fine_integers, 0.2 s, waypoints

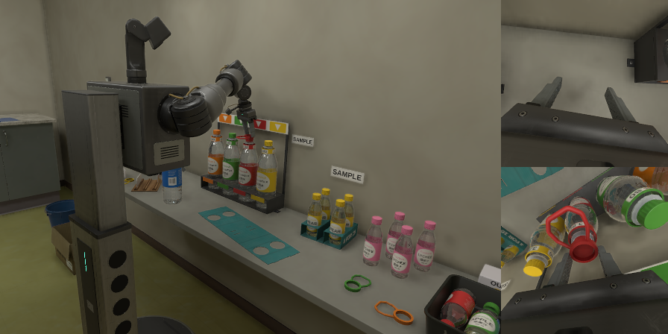R 659 9 352, 23 -8 -97, 31 95 0, 49. L 595 487 90, 52 -12 -85, -22 -98 0, 81. Base. Camera -578 -1040 629, 74 62 -27, 65 -76 4
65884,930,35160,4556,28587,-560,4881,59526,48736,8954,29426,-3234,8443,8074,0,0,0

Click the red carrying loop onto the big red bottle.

65791,904,34874,4558,28613,-538,3843,59533,48706,8968,29410,-3309,8442,8074,0,0,-10
